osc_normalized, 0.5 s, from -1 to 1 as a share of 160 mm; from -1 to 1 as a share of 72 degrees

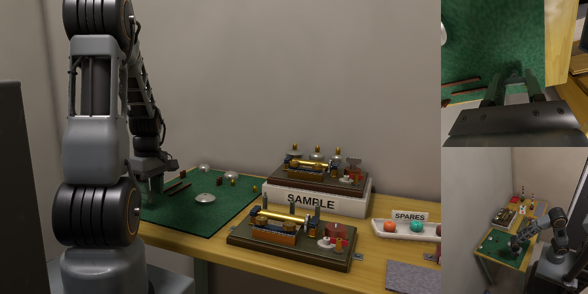R 369 149 912, 0 0 -100, -100 10 0, 39. Base. Camera -324 -426 1261, 86 45 -25, 46 -89 -1

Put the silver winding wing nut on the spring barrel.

[0.029, -0.471, 0.320, 0.000, 0.003, 0.097, 0.34, 0.000, 0.000, 0.000]
